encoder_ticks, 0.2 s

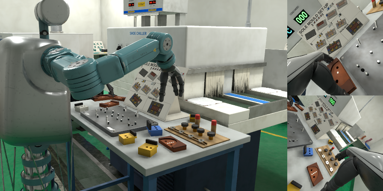R joints 116 102 -89 112 99 -72 -9, 395 -468 215, 0 0 -100, 94 35 0, 96, tips 15 -12 123, 21 106 124, 4 106 125. L joints 94 54 -99 141 41 -82 89, 410 169 82, 0 0 -100, -100 7 0, 96, tips 15 13 122, 21 -109 123, 4 -108 124. Torso joints 291. Base. Camera -224 -1233 442, 53 81 -23, 84 -55 1
3364,3206,1036,3328,3180,1230,1946,96,15,-12,123,21,106,124,4,106,125,3114,2658,921,3655,2517,1115,3062,96,15,13,122,21,-109,123,4,-108,124,291,0,0,2048

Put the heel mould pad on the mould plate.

3364,3207,1036,3327,3181,1231,1945,96,15,-12,123,21,106,124,4,106,125,3104,2508,932,3632,2526,1012,3172,92,16,5,124,21,-100,125,4,-105,124,291,0,0,2048
